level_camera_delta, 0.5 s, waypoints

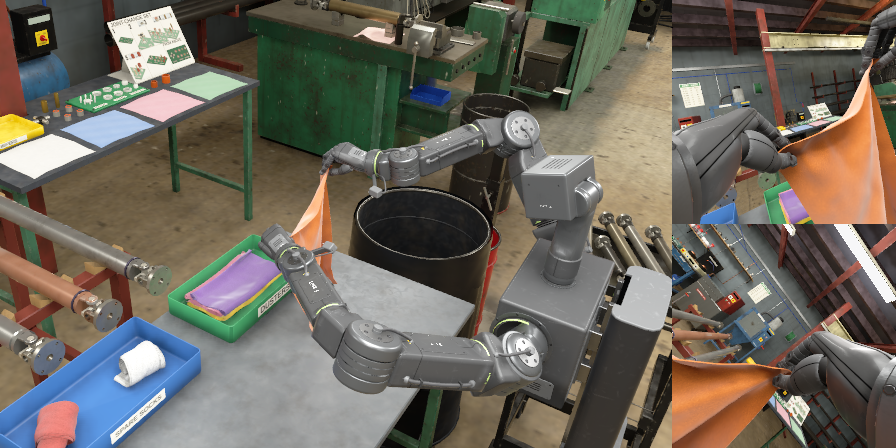R 21 740 1424, -56 71 42, -71 -67 19, 0, tips 13 36 104, 21 43 106, 3 40 105, -11 39 103, -23 40 92. L -70 837 1257, 3 65 76, 68 55 -49, 0, tips 12 -31 105, 17 -43 106, 2 -41 106, -11 -38 103, -23 -40 92. Base. Camera 2010, 3 53 85, 100 -6 0

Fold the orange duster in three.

R492522515488478506500t501516493i496487495m501496498r500500500l500501500 L478467498485491535501t502479492i499512495m501507497r500500500l500500500
